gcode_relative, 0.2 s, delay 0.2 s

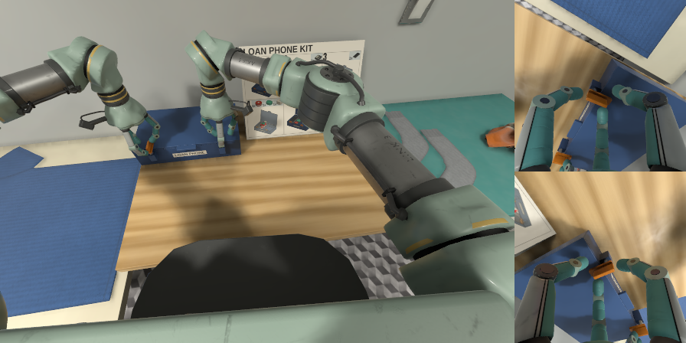R 576 73 102, 0 0 -100, -60 80 0, 41, tips 0 -29 147, 25 22 146, -21 8 144. L 558 307 102, 0 0 -100, 48 88 0, 42, tips 0 29 147, 26 -23 147, -22 -8 144. Base. Head -4 53. Camera 102 -3 545, 59 -4 -80, -7 -100 0

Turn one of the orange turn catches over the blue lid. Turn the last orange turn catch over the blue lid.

T1 G91 G1 X-12.8 Y-13.3 Z22.4 A-0.1 B0.0 C5.7 S45.5
T1 M100 (index) -2.7 -6.8 0.1
T1 M100 (middle) 0.4 2.2 1.3
T2 G91 G1 X-13.7 Y2.4 Z22.8 A-0.1 B0.0 C-6.2 S45.3
T2 M100 (index) -2.5 5.2 -0.2
T2 M100 (middle) 0.1 -2.2 1.4
